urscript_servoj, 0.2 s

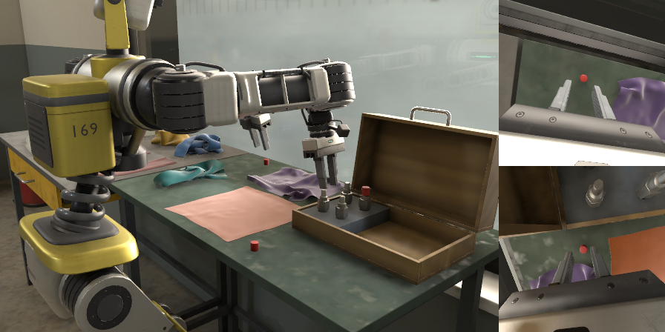R joints 92 14 -108 67 -89 84 -40, 533 -109 822, 1 -21 -98, -100 -6 0, 32. L joints 81 35 -85 57 76 -69 23, 640 290 832, 31 1 -95, 0 -100 -1, 40. Torso joints 340. Base. Camera -343 -896 1207, 59 76 -28, 78 -62 -1
servoj([1.6054, 0.2372, -1.8794, 1.1700, -1.5538, 1.4692, -0.7038]) # right
rq_move(181) # right
servoj([1.4072, 0.6143, -1.4788, 0.9984, 1.3284, -1.2064, 0.4058]) # left
rq_move(163) # left
set_torso([0.340])
set_base([0.000, 0.000, 0.0000])

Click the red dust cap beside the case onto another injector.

servoj([1.5931, 0.2327, -1.8830, 1.1625, -1.5604, 1.4592, -0.7037]) # right
servoj([1.4073, 0.6138, -1.4788, 0.9976, 1.3284, -1.2065, 0.4055]) # left
set_base([0.000, 0.000, 0.0001])
